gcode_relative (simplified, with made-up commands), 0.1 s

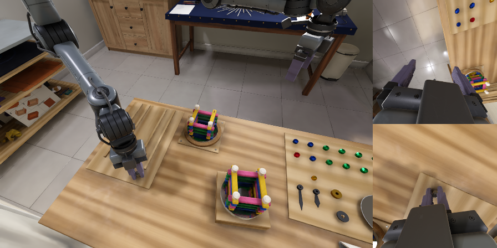R 404 -307 22, 18 -10 -98, -47 -89 0, 15. L 594 270 220, 0 0 -100, 0 -100 0, 94. Base. Camera 705 -351 556, -48 44 -76, 70 71 -3

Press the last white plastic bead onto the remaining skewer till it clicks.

T1 G91 G1 X0.0 Y0.0 Z0.0 A0.0 B0.0 C0.0 S0.0
